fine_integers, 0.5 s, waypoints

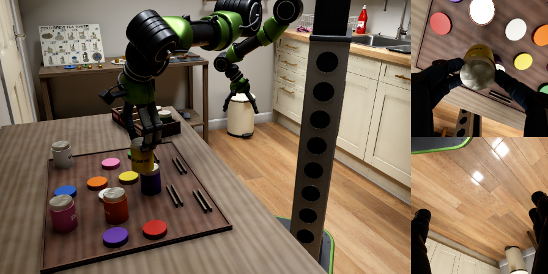R 246 -268 771, -2 -16 -99, 100 -1 -2, 126, tips 0 -75 146, 12 74 147, -12 74 147. L 230 648 991, -1 2 -100, 89 -45 -2, 36, tips 0 26 144, 12 -28 146, -12 -28 146. Base. Camera -155 1281 1308, 32 -86 -39, -94 -35 0
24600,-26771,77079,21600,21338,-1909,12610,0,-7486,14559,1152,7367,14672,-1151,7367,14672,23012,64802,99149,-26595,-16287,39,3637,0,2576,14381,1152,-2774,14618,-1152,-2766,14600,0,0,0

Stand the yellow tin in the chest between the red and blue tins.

24614,-26777,77078,21603,21342,-1895,12610,0,-7483,14560,1152,7360,14675,-1151,7360,14675,33000,45919,103188,-29033,-11069,111,2147,0,-728,12879,1152,272,13439,-1152,134,13596,2,1,-2
